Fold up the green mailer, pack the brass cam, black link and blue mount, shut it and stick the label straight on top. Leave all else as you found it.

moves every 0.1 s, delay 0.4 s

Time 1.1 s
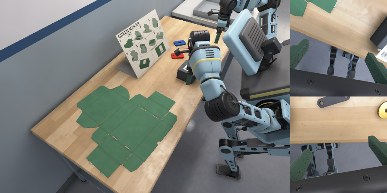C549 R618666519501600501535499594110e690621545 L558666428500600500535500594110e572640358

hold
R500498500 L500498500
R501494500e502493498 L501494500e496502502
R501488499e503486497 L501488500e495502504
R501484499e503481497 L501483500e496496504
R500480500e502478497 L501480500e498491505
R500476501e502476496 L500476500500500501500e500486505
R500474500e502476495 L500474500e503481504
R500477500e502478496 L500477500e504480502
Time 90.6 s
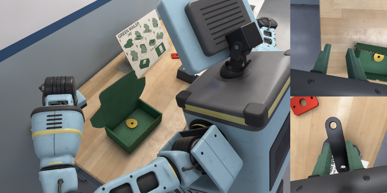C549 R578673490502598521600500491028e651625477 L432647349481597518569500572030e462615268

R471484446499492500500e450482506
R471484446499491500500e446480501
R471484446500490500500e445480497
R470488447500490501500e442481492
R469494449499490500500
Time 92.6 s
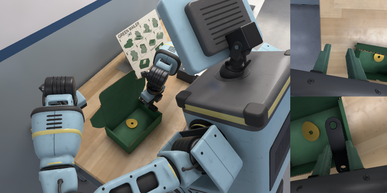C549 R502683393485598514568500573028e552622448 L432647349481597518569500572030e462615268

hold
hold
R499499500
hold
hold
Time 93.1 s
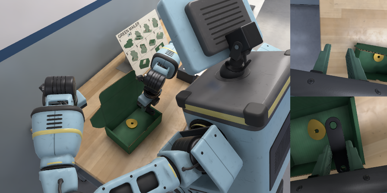C549 R502683393484598514567500574028e553622448 L432647349481597518569500572030e462615268

hold
R499516500
R498532501
R498537502
R498534502
R499530500
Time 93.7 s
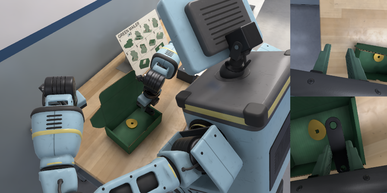C549 R501684393484598514567500574028e552624447 L432647349481597518569500572030e462615268

R500525500e498512496
R500519500e499507498
R500513500
R501506500
hold
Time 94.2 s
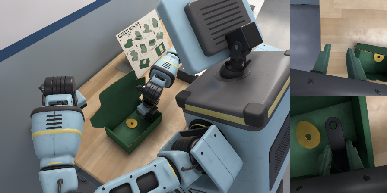C549 R500703394485598514567500574028e551635446 L432647349481597518569500572030e462615268

hold
hold
hold
R500500500500500500511
hold
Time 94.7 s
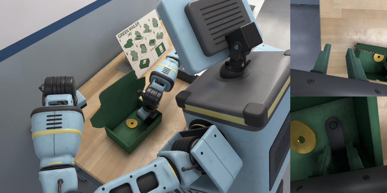C549 R500708394485598514567500574028e551636446 L432647349481597518569500572030e462615268

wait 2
R500498500
R500487500
R500475500
R501467500
R502463499e501478502
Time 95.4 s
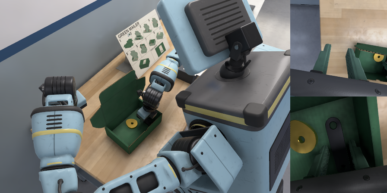C549 R500708394485598514567500574039e551636446 L432647349481597518569500572030e462615268

R502459498e501475501
R502461498e501478500
R502476499e501487500
hold
hold
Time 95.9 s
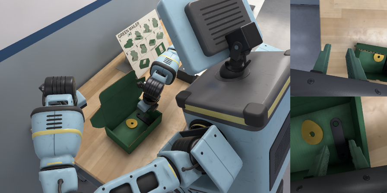C549 R501689393484598514567500574039e552626447 L432647349481597518569500572030e462615268

hold
R518487513500493500540 L520489504
R537474526500486500540 L540478509
R544469532500484500540 L549473512
R545470531500484500532e544481537 L549474512500499500500
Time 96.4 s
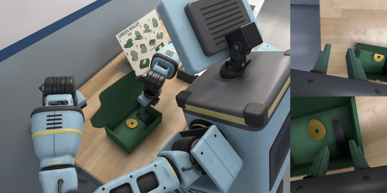C549 R502683393484598514566500575039e552623448 L433647349482597518569500572030e462615268

R543470530500484499500 L547475510
R542471531501484499500 L546475510
R540476535501485499500 L547475510499500499500
R536481538500486500500 L545477510e496482525
R530489543500487500500 L528486507e496491518
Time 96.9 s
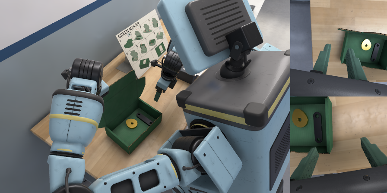C549 R524668407481598509543501590086e575614468 L457634354481596519569500573030e461607272

R524497548501489499500 Le498498508
R518506552501491499500
R513512556501492499500
R511515559501492499500
R511516559501492499500e542512499
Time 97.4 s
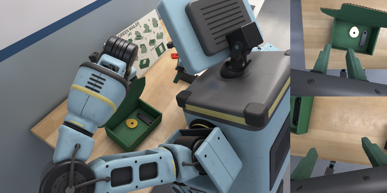C549 R543659429479598504519500598086e607616481 L474624358481597518568500573030e460600281

R510517558501493500500 L500500500
R510517558500493500500
R510517558500492499500
R510517559501492500500
R510517558501493500500
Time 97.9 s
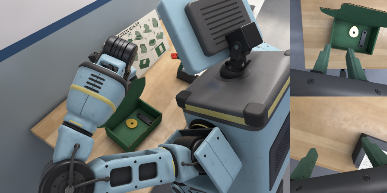C549 R550667460479598500503500600086e633625481 L474624358481597518569500573030e460600281

R509516558501493500500
R509516557501492500500e500502500
R509517557501492500500
R508516557500493500500
R509517557500493499500
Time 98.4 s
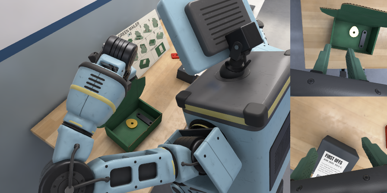C549 R556676492479598497489501599086e642630480 L474624358481597518569500573030e460600281

R508516555501493500500
R507516551501493500500
R504510533501495500500
R500503511
hold
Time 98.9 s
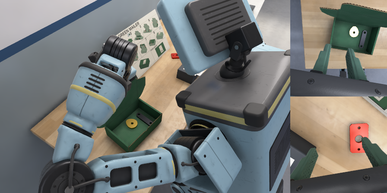C549 R562685524480598494475501597086e634633481 L474624358481597518569500573030e460600281

hold
R499500500
hold
hold
R499500500
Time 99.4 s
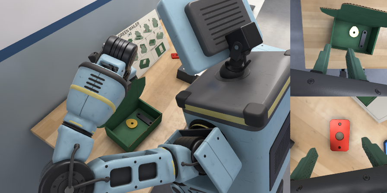C549 R563688533480598494471500596086e628634482 L474624357481597518569500573030e460600281

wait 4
B501496501
B504489501
R501501502 B506483502
B508478503
B509474503
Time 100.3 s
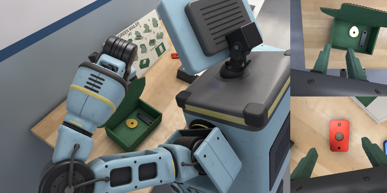C549 R563687533480598494471500596086e628634483 L474625358482597518568500573030e460600281

B511470503
B512467504
B512466505
B512466505
B512466504
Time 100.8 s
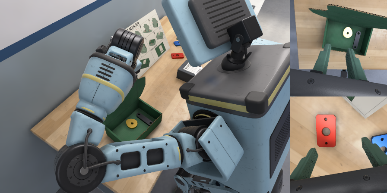C549 R567688545480598494470500595086e632634495 L479624369481597518568500574030e466600293

B512468504
B510471503
B509475503
B507480503
B505485502
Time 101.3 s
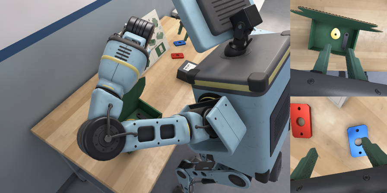C549 R571688564480598494468500595086e638634515 L487624386481597517566500575030e475600309

B503490501
hold
hold
hold
hold
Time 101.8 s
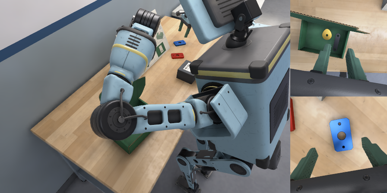C549 R574688574480598493467500594086e641634525 L491624395481597517566500575030e480600318

hold
hold
hold
hold
R498510500 L515510488
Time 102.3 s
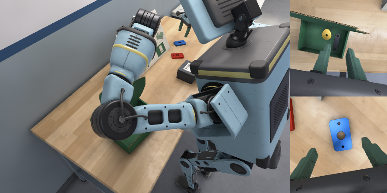C549 R574688573480598494467500594086e641634525 L491624395481597517566500575030e480600318

R497520500 L528521478
R498524500500499500500 L524528481
R499521500 L513533490
R499514500 L499539501
L489542510500501500500e496515499
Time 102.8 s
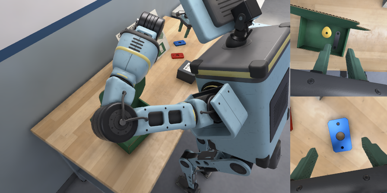C549 R573692574480598493467500594086e640636525 L497629390481597517566500575030e481602314

L484543514e495514502
L483544515
L483545515
L483541514
L489525509
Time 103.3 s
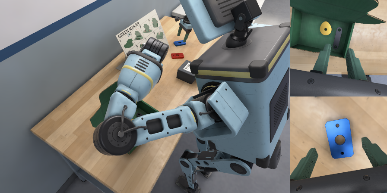C549 R573698574480598493466500594086e639639525 L496650391480597517566500575030e479610312

L496508503
hold
hold
hold
hold
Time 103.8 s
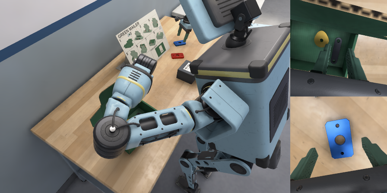C549 R573698574480598493467500594086e639639525 L490667397480597517566500575030e477617315

hold
L500499501
hold
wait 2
R497508500500502500500
R494516500500504500500
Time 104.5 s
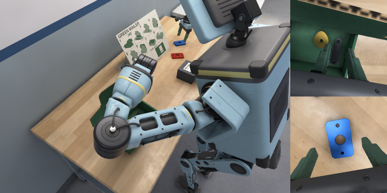C549 R573698574480598493467500594086e639639525 L490667397480597517566500575030e477617315

R495519500500504500500
R497517501
R498516500500501500500
R498513499
R500508500
hold
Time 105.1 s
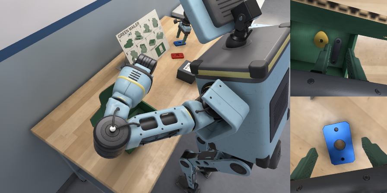C549 R571704574480598494471500596086e636642524 L490667397480597517566500575030e477617315

hold
hold
hold
R500500500500500500460
R500500500500500500460
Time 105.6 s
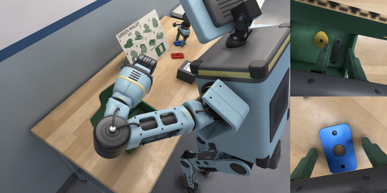C549 R570709574480598494472500596086e635644524 L490667397480597517566500575030e477617315

R500500500500500500460
R500500500500500500460
R500500500500500500460
R500500500500500500490
R500500500500500500490
R500500500500500500490
hold
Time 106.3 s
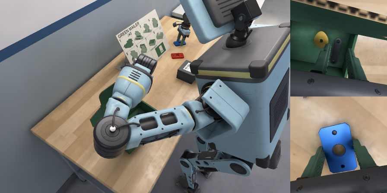C549 R570709574480598494472500596054e636644524 L490667397480597517566500575030e477617315

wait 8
R501488500e503491501 L505502495497500497500
R501474500 L511503490495500494500
R500464500 L513503488494500493500
R498460498 L513503488494500493500
R495460493500502500500 L513502489494500493500
R491466485500504500500 L512502489494500493500
R482477471500507500500 L507502493
R475487459500510500500e505492500 L502501498
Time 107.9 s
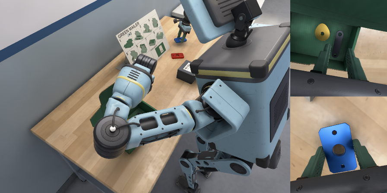C549 R570695573480598494472500596054e638637525 L495668392490599509566500575030e477617315

R471492453500512500500 L500500500
R471494450499513501500
R470495449499513501500
R470496450500513500500
R469495449500512500500e477496500
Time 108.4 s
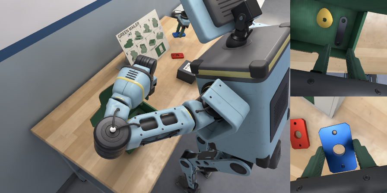C549 R560684556480598498487499599054e640633525 L498669389496600504566500575030e477617315

R470495449500512501500e474495499 Le500496500
R471495449499513501500e470497497
R471495449499513500500e465497495
R470496448499513500500e461498493
R470495449500513501500e459497490
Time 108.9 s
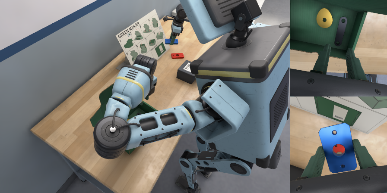C549 R544682531479598503509499600054e630632525 L498669390496600504566500575030e477617315

R471495449500513501500e457497487
R471495449499512500500e455496483
R471495449499512500500e454496479
R471495449500513501500e454496475
R471496448500513501500e454497471
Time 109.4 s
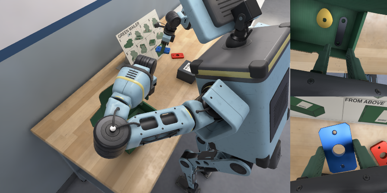C549 R527679503480598507533500594054e608630521 L498669390496600504566500575030e477616315

R471495449500512500500e456496467
R471495448499512500500e456495462
R474495452499512500500e462496462
R485498470500507500500e477498475
R495498491500502501500
